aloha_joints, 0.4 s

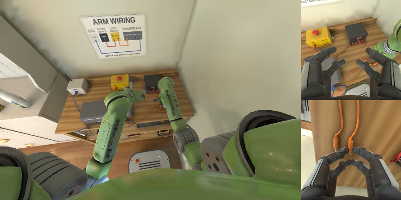R joints -7 -19 64 62 44 -134 40, 480 -176 34, 3 -10 -99, 96 27 1, 6, tips 18 -11 146, 18 11 147, -18 5 145, -18 -5 146. L joints -29 -59 90 94 21 -92 125, 471 15 245, 69 -26 -67, -35 -94 0, 72, tips 18 44 146, 18 -44 147, -18 -22 147, -18 22 147. Torso joints 695. Base. Camera 101 -10 728, 53 -7 -85, -14 -99 0
[-0.502, -1.032, 1.576, 1.633, 0.367, -1.611, 2.177, 0.57, 0.018, 0.044, 0.146, 0.018, -0.044, 0.147, -0.018, -0.022, 0.147, -0.018, 0.022, 0.147, -0.118, -0.327, 1.113, 1.088, 0.766, -2.347, 0.691, 0.05, 0.018, -0.011, 0.146, 0.018, 0.011, 0.147, -0.018, 0.005, 0.145, -0.018, -0.005, 0.146, 0.695, 0.000, 0.000, 0.000]

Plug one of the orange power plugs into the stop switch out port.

[-0.504, -1.033, 1.576, 1.635, 0.366, -1.611, 2.179, 0.57, 0.018, 0.044, 0.147, 0.018, -0.044, 0.147, -0.018, -0.023, 0.147, -0.018, 0.023, 0.147, -0.053, -0.409, 1.284, 1.125, 0.964, -2.459, 0.641, 0.00, 0.018, -0.006, 0.144, 0.018, 0.003, 0.144, -0.018, -0.001, 0.143, -0.018, 0.001, 0.142, 0.695, 0.000, 0.000, 0.000]
